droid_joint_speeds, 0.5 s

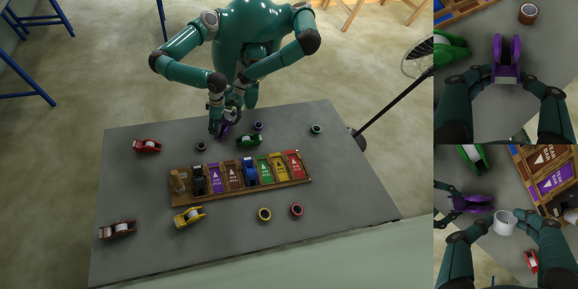R joints 76 68 -49 100 85 -96 77, 506 -274 157, 12 1 -99, 86 -50 10, 35, tips 0 -29 146, 12 20 146, -12 26 147. L joints 119 9 -110 105 -141 52 24, 395 -194 41, 53 -42 -74, -62 -78 0, 38, tips 0 28 145, 12 -28 146, -12 -28 146. Torso joints 471. Base. Camera 997 -389 879, -49 12 -87, 19 98 3

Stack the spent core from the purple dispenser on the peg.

[-0.35, 0.53, 0.58, 0.09, 0.09, 0.79, -0.04, 0.83, 0.000, -0.002, 0.000, 0.000, 0.003, 0.000, 0.000, 0.001, 0.001, 0.00, 0.00, 0.00, 0.00, 0.00, 0.00, 0.00, 0.81, 0.000, 0.000, 0.000, 0.000, 0.000, 0.000, 0.000, 0.000, 0.000, 0.000, 0.000, 0.000, 0.000]
